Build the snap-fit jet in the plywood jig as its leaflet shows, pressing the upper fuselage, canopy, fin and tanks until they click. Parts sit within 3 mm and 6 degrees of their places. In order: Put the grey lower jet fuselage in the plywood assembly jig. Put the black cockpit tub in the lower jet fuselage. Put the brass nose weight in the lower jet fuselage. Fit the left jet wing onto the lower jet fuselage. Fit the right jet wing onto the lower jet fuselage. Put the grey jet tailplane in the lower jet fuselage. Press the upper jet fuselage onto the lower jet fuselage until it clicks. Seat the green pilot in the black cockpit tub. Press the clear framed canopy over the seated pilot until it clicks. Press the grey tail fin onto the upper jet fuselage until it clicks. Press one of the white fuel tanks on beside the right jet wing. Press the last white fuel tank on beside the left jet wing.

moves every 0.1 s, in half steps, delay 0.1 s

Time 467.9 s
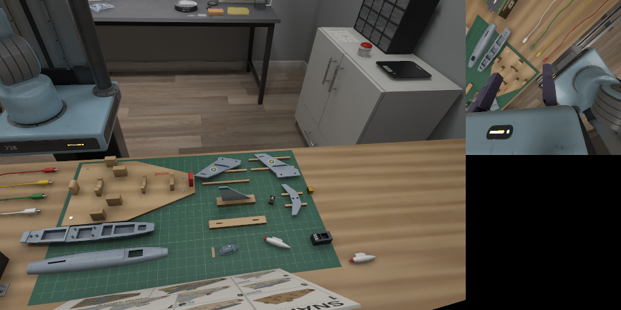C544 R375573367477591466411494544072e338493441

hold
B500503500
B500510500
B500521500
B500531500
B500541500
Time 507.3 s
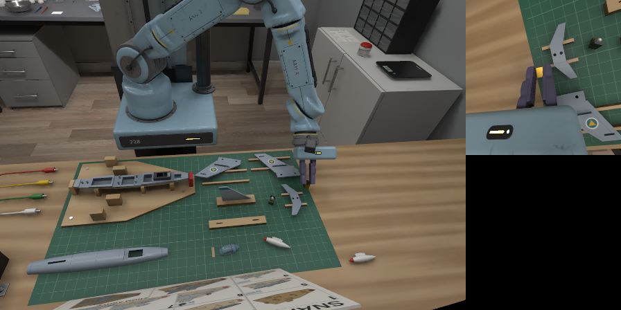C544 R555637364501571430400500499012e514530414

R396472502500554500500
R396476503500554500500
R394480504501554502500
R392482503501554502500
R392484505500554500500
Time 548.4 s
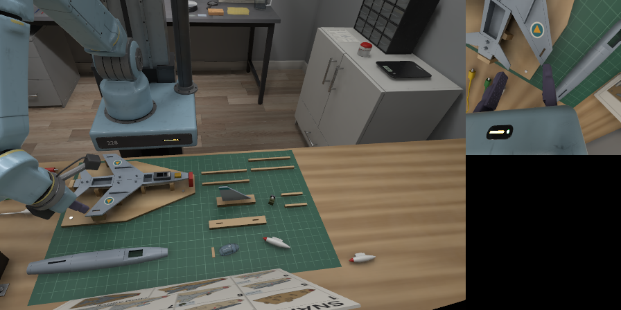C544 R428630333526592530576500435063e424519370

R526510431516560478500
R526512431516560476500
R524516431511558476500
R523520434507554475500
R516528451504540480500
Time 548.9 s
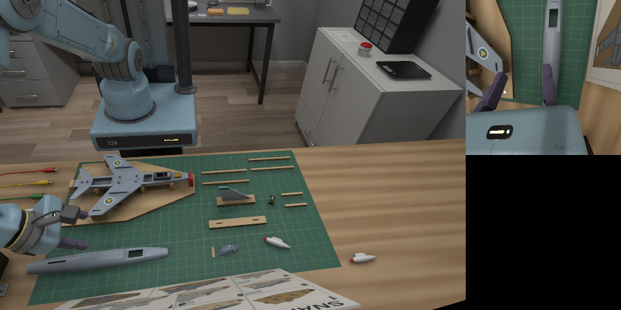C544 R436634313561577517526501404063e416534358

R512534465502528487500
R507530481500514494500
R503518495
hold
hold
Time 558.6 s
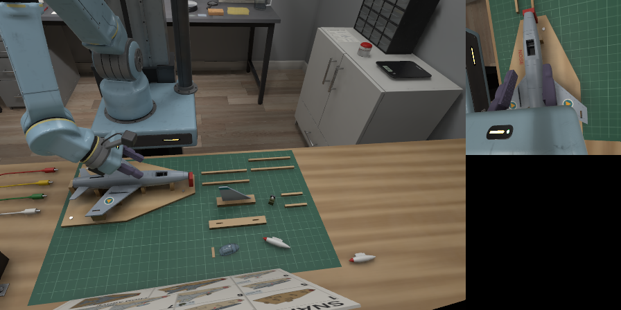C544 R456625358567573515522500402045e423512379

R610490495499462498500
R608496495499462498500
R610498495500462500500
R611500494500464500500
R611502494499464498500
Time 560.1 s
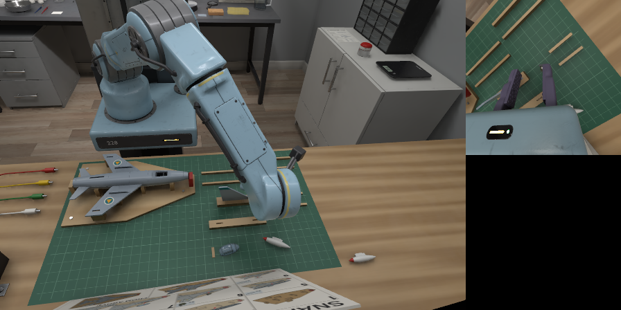C544 R537632354526571565593500464038e476547366

R499506498499500498500
hold
R500500500
hold
hold
hold
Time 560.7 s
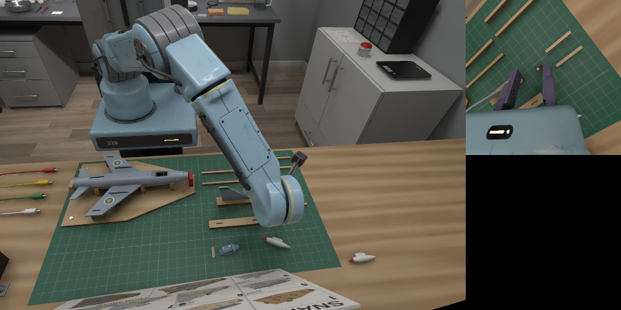C544 R538634354526571565593499464038e477550365

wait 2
R500508506500500500487
R497516511
R497526516503500501500
R497532518
R498526513
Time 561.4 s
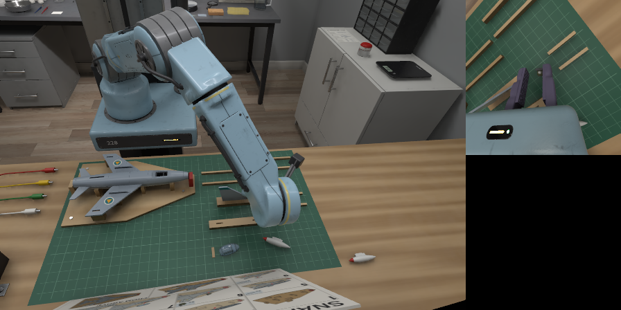C544 R538638356525571566593500464025e477550365

R497514505
R498506501
hold
R500500500500502500476
hold
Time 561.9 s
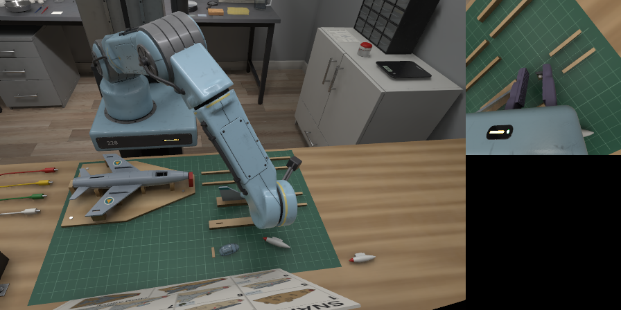C544 R538641358525571566593500464025e478552364

R500500500500500500500
hold
hold
hold
hold
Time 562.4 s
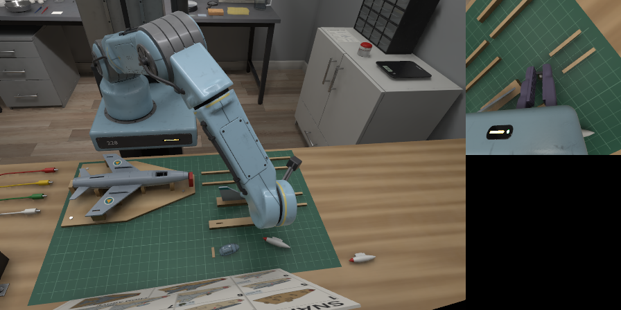C544 R538641358526571566593500464012e478552364

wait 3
R500488500
R497474499500498500500
R485454500500488500500
R470440505500476500500
R449440510500458500500
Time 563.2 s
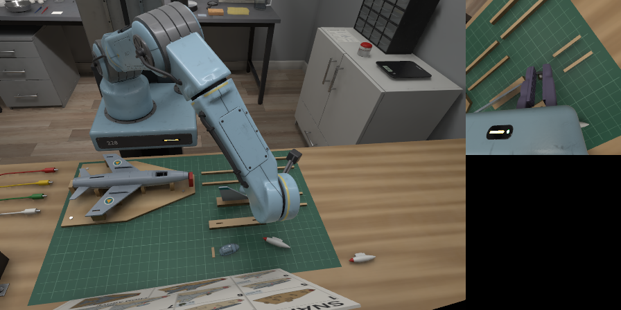C544 R535634358522571567595500469012e476549365

R433452513501444502500
R420464513501436502500
R414472513503436501500
R411480511503436501500
R409482512500436500500
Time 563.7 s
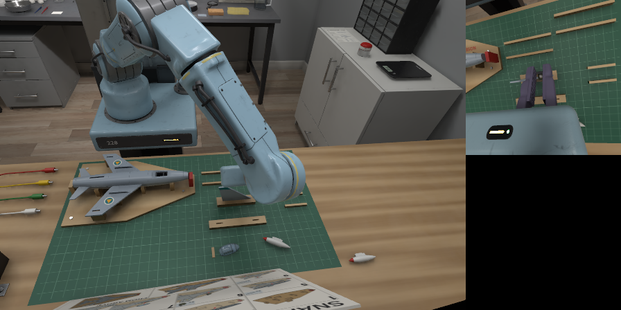C544 R513623361482571568596499527012e471539368

R407482512500436500500
R407484511501436502500
R409488510501436502500
R411490509500438500500
R413492509500436500500
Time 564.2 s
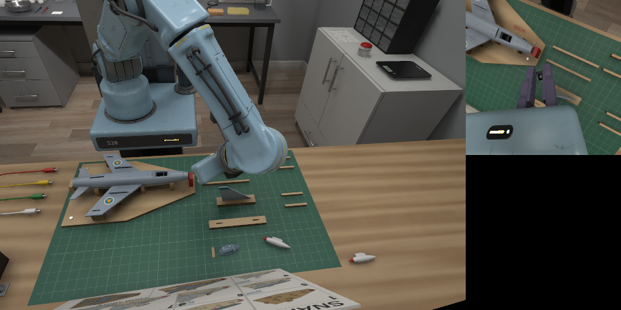C544 R491619364451571550570499571012e467530373

R412492507500434500500
R416496508500436500500
R418500507500436500500
R425506507500434500500
R435512506500440500500
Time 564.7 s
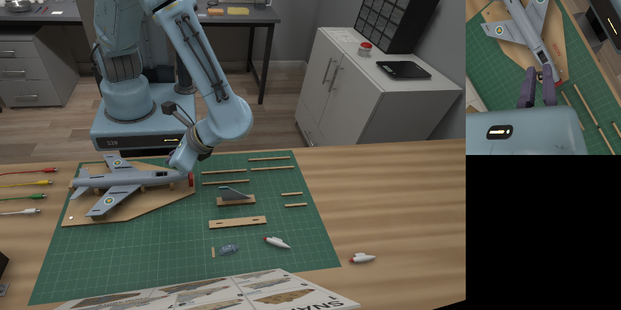C544 R468619366432572513518498598012e460518382

R453524504500454500500
R470532503500470500500
R485530500500486500500
R496518499
R500508500
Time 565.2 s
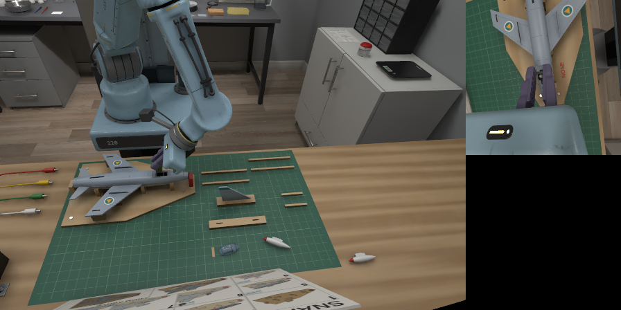C544 R459625367431572492487499599012e459516385

hold
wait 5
R500502500
R499508503497498499500
R499510503
R498508501
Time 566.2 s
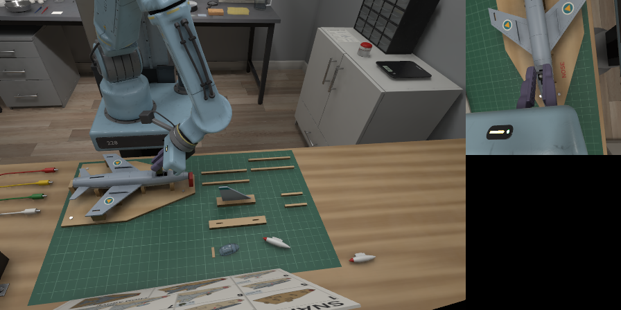C544 R459626367431572491487499599012e460516385

R499506498
R500506500
R500506500
R500506500
R500508500
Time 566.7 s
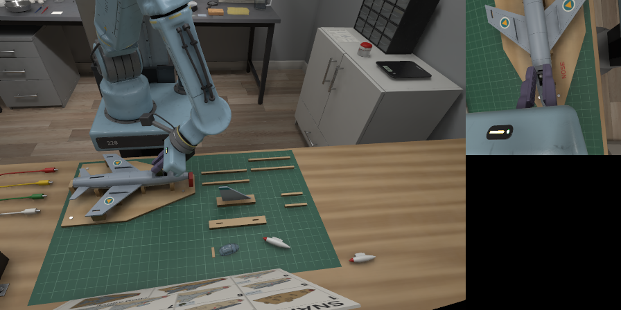C544 R458629367431572491487500599012e461518383

R500510500
R500512500
R500512500
R500510500
R500506500
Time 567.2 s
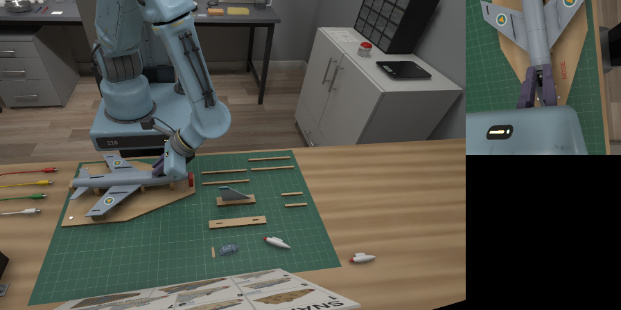C544 R458631367431572491486500599012e462519382

R500506500
hold
hold
hold
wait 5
R500500500500500500510
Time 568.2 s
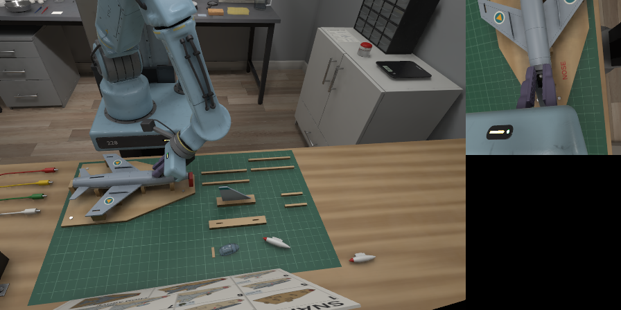C544 R458632367431572491487500599012e463520381

R500500500500500500507
hold
hold
R501500502
hold
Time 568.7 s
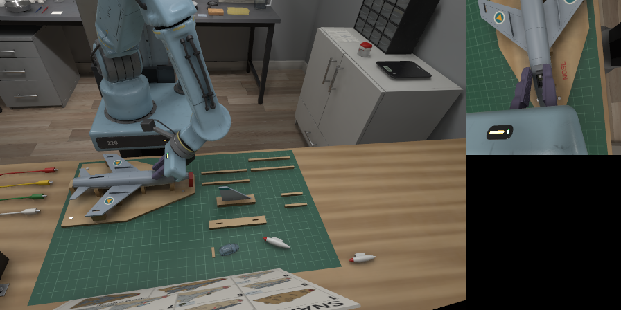C544 R458632367431572491487500599019e463520381

R501500504
hold
hold
hold
R499488498
R499474498500504500500
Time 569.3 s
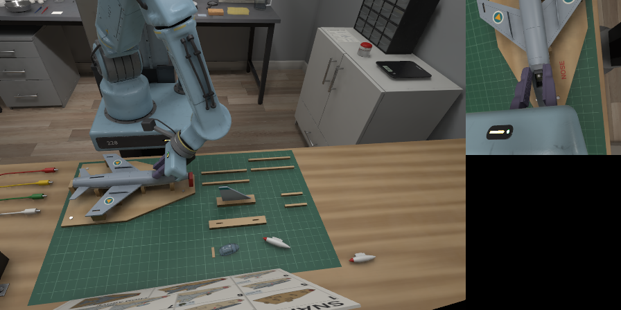C544 R458632368431572491487500599019e463520381

R506458494500518500500
R514450485500536500500
R522458476500556500500
R528470470500568500528
R533482466500574500500
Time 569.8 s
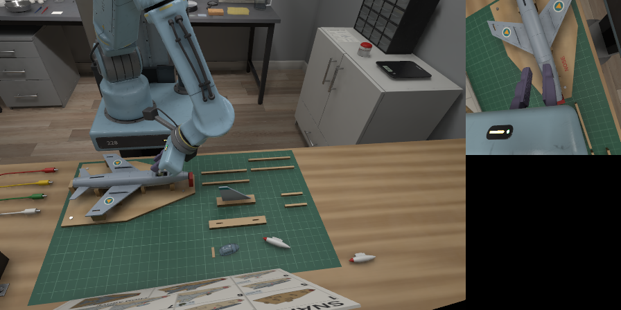C544 R461622365431572508512500599019e458517383

R537488465500574500500
R539492463500574500500
R542496461499574498500
R544498459499574498500
R543498457500572500500
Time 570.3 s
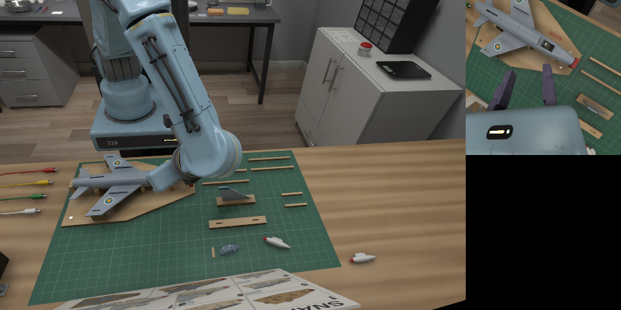C544 R472618355453573550573500569047e456525372

R545500456500574500500
R546502454499574498500
R548504453497572499500
R546506452498572501500
R548510451500574500500
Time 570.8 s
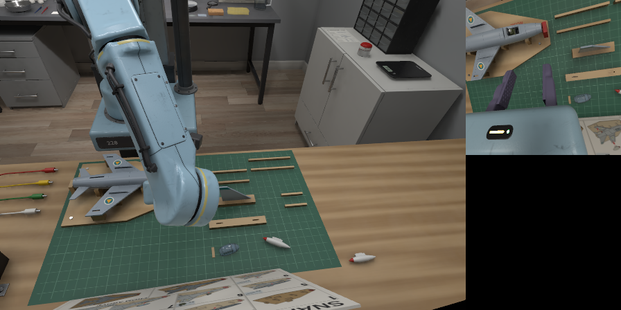C544 R485618343495573568600500507047e453533364

R547512450497576499500
R545514450497574499500
R543516451498574501500
R541522449498576501500
R539526452498574501500
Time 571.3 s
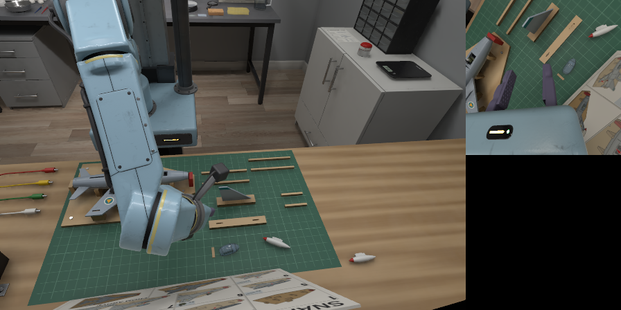C544 R497621329539573556582501442047e451536361

R534538456498572501500
R530552461498564501500
R519560475498544501500
R507560489498520501500
R501546497498508501500
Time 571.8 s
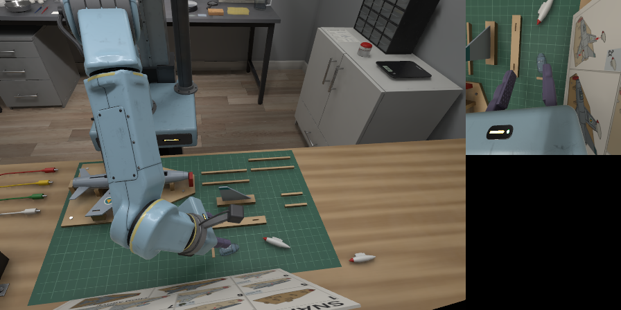C544 R506634317563573524535501406047e455540359

R500526500
hold
hold
hold
hold
hold
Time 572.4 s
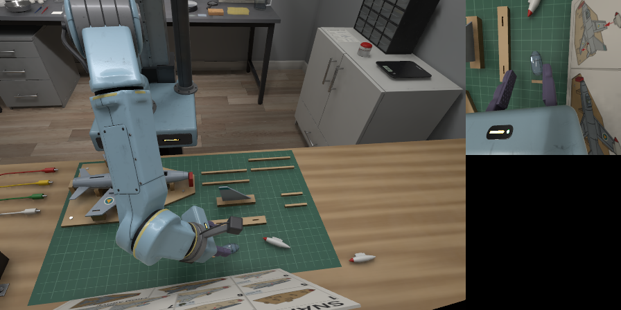C544 R506639317564574522533500406047e455541358

hold
R505508503500500500487
R511516507
R514524510502502499500
R514528512
R509524510
R504514505
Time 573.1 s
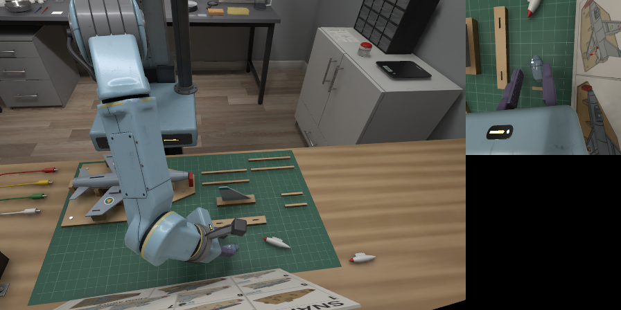C544 R509643319564573522532501405034e456544357

hold
R498502501
R499500503
hold
hold
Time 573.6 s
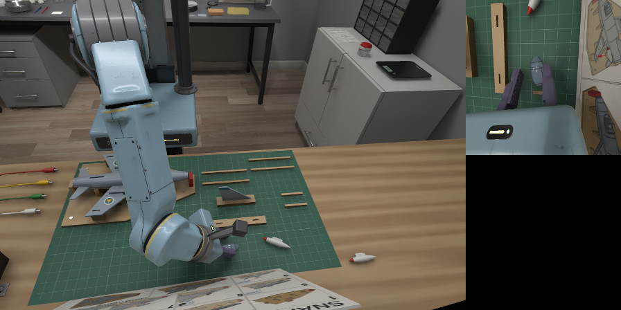C544 R509645320564573522532501405034e457545357

R500500500500500500466
hold
hold
hold
hold
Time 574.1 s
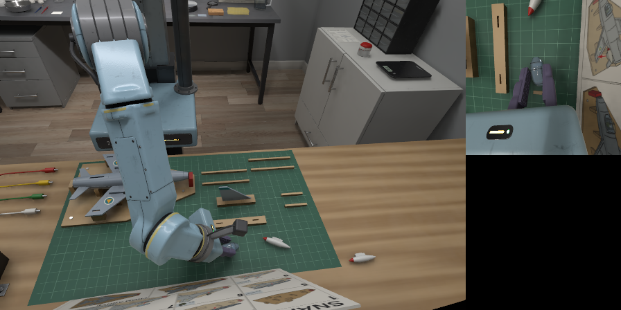C544 R509645320564573522532501405021e457545357

hold
hold
hold
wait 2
R498488501
R495474504
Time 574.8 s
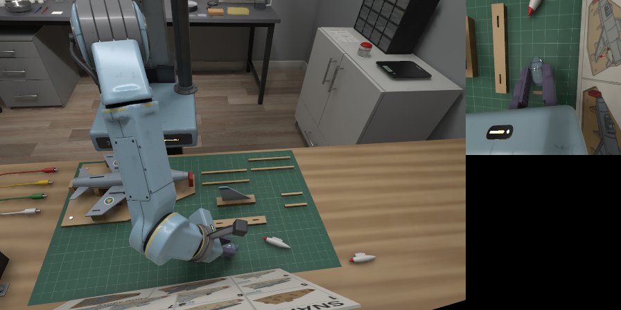C544 R509645320564573522532501405020e457545357

R479458519500502500500
R458448540501506502500
R437444560499508503500
R426452572499508504500
R420456578499510504500
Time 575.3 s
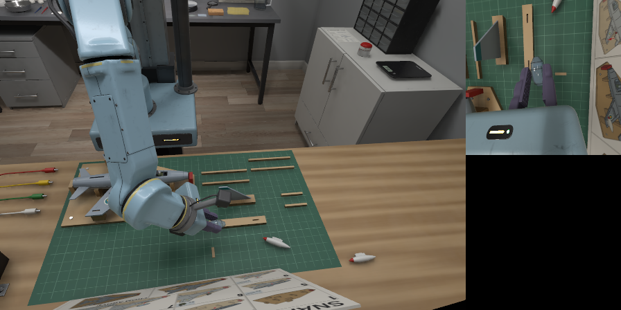C544 R499633330564574519527500404020e451531364

R418460580499510504500
R418464580499510504500
R417470583499510504500
R417478583501510504500
R422488577501508504500
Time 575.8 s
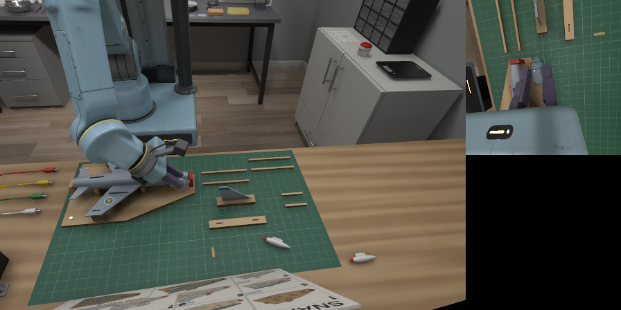C544 R477623352563577511518500402020e438512381

R439510559501506504500
R459526542501504502500
R479528521501502502500
R492520507
hold
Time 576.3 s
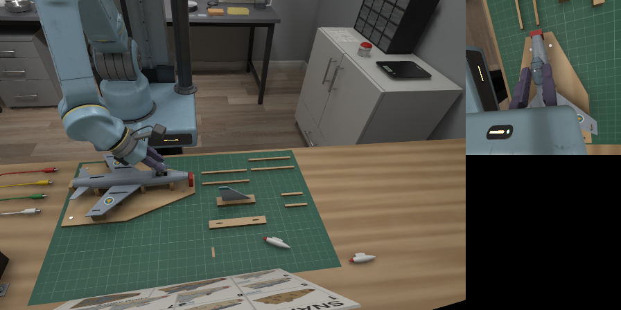C544 R465626364562578508513500401020e431508385

hold
hold
hold
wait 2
R500502500
R501508497
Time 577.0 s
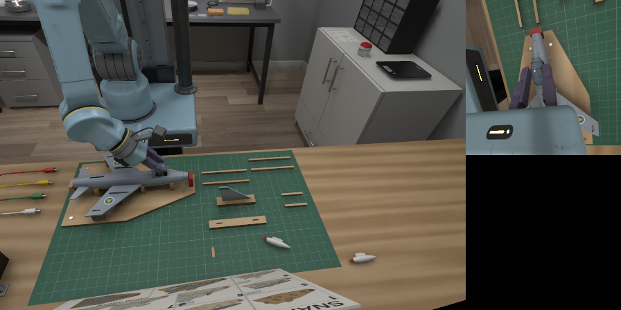C544 R465627363561578508513500401020e431509383

R501510497497502499500
R502508499
R501506502500500500500
R500506500
R499506498
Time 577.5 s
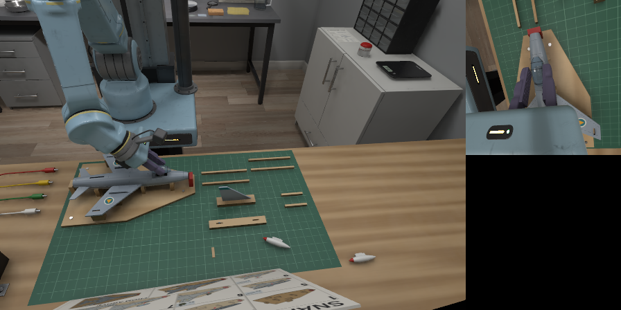C544 R465629363562578508513500401020e431510381

R500506500
R500508500
R498510501
R500508500
R500508500
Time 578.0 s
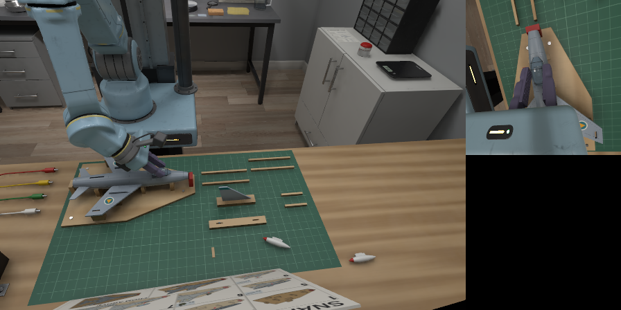C544 R465631363562578508513500401020e431512379

hold
R500500500
hold
R500500500
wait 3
R500504500
R500508500
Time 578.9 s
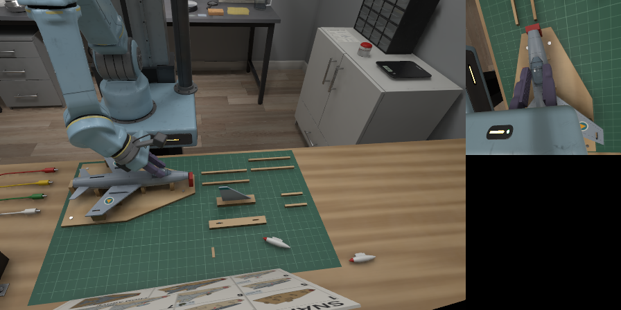C544 R465632363562578508513500401020e432512379

R500510500
R500512500
R500512500
hold
R500508500
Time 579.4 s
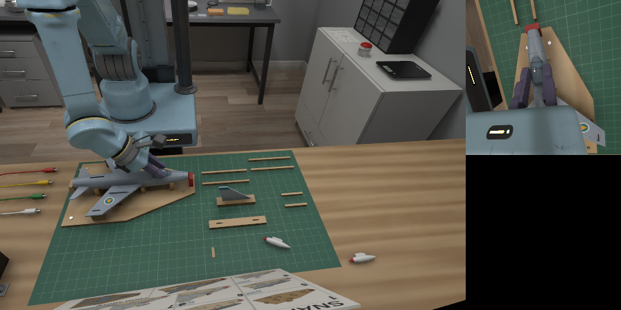C544 R465632363562578508512500401020e431513378

R500506500
R500502500
R500498500
hold
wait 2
R500498500500500500510
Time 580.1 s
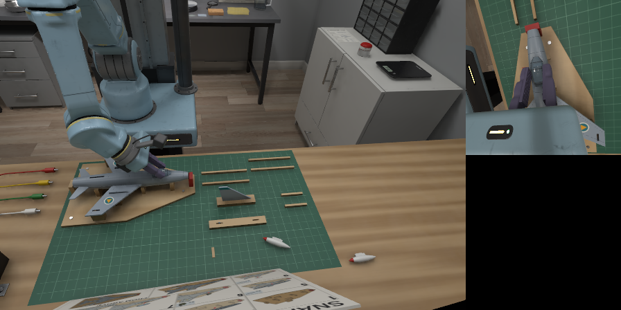C544 R465632363562578508513500401020e431513378

R500500500500500500508
R500500500
R500500500
hold
R499500498
R501500497
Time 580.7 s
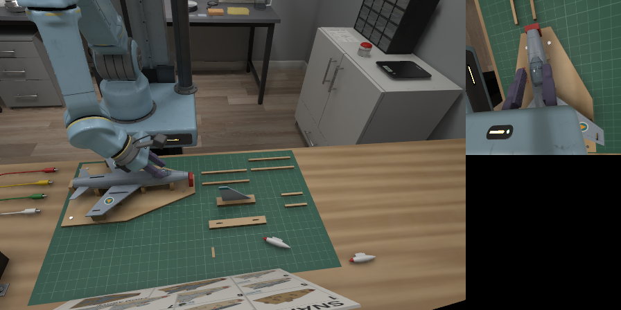C544 R465632363562578508513500401028e432513378

hold
R500500500
hold
hold
R500490500
R504478499
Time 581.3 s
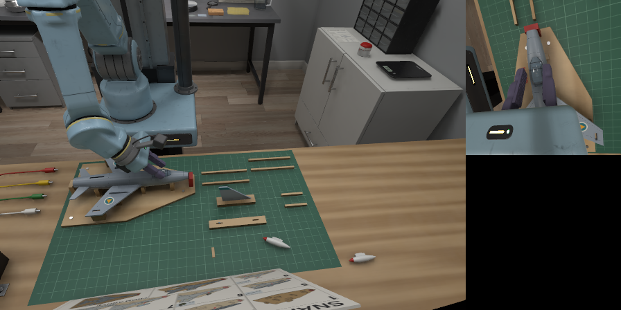C544 R465632363562578508513500401028e432513378

R523464495
R548460487499500498500
R578472482
R599488475501500496500
R607500475
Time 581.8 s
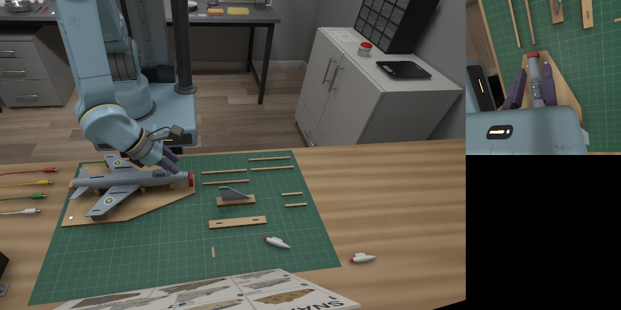C544 R478624360563577508513500401028e436508386

R605508475501500496500
R603516476
R593524477501500496500
R570530484
R546536487
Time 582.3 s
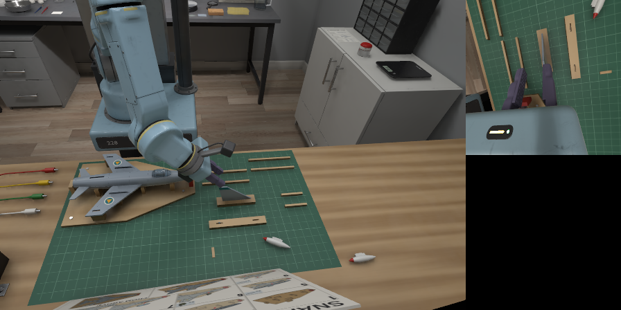C544 R506628353565575509513501401028e452517379

R523530493
R508518498
R498508501
hold
hold
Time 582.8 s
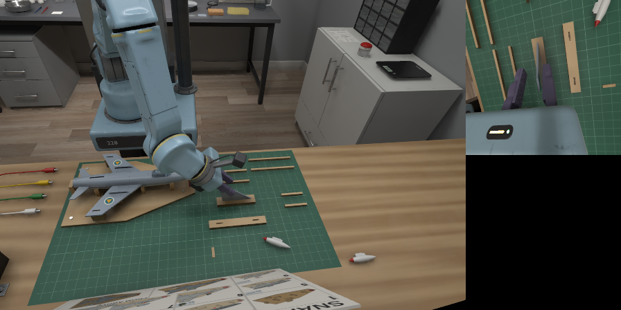C544 R509633352566575509513500401028e455521376

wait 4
R505508503500498500488
R508516506
R511526509
R512530511
R507526508
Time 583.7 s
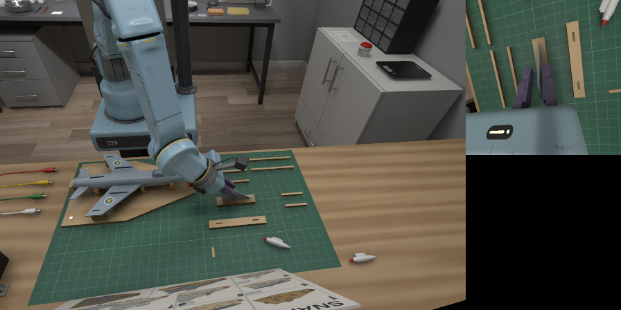C544 R510637354566575509514500401016e456523374

R501514504
hold
R501502502
R501500502500500500484
hold
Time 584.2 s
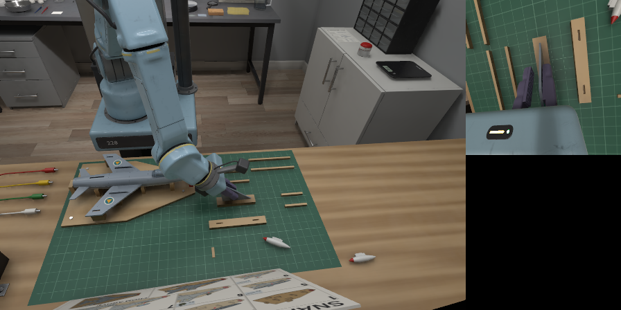C544 R511640355566575509514500401016e458526373

hold
hold
hold
hold
hold
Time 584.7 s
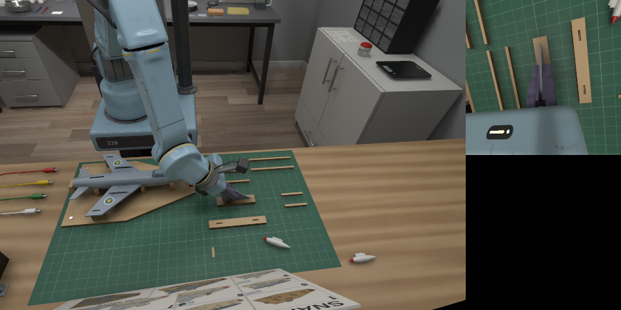C544 R511640355566575509514500401002e458526373

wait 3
R500488500
R496474499
R475454500
R448444502
R415446504
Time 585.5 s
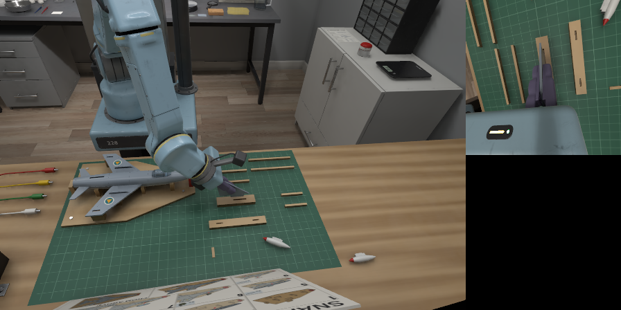C544 R508633355566575509514500401002e455521376

R393456507502500499500
R382464506
R378470507502502499500
R377474508
R375476508
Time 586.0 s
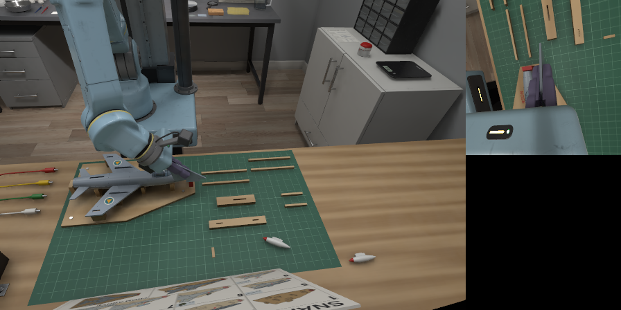C544 R478622356566575509513501401002e438510383

R377480508
R377484508501500497500
R378488507
R378492507
R380500506
